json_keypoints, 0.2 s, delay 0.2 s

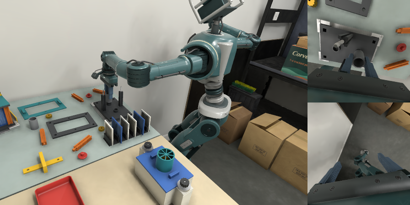R 102 -469 217, 0 0 -100, -98 -18 0, 110. L 461 323 79, 0 0 -100, 87 -50 0, 33. Base. Camera -96 1148 613, 29 -82 -49, -91 -39 11
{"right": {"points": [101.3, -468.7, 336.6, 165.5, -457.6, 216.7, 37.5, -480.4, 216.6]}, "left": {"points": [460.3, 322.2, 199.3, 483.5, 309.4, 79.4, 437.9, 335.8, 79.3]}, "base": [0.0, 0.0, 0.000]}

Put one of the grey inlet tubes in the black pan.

{"right": {"points": [101.3, -468.6, 336.7, 165.5, -457.6, 216.7, 37.5, -480.3, 216.6]}, "left": {"points": [459.4, 323.0, 191.9, 468.8, 318.2, 72.0, 451.5, 328.2, 71.9]}, "base": [0.0, 0.1, 0.000]}
